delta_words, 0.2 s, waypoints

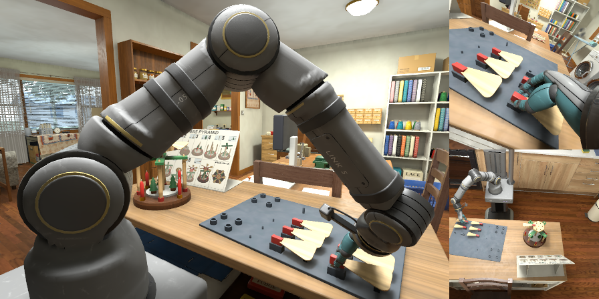R 241 306 439, -32 91 27, 66 0 75, 8, tips 13 29 105, 20 50 105, 6 50 105. Base. Camera 1190, 0 16 99, 100 0 0

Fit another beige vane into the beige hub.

R left 2 up 32 away 4 cw 2 close 8t501509497i499496499m500496498 B500500500
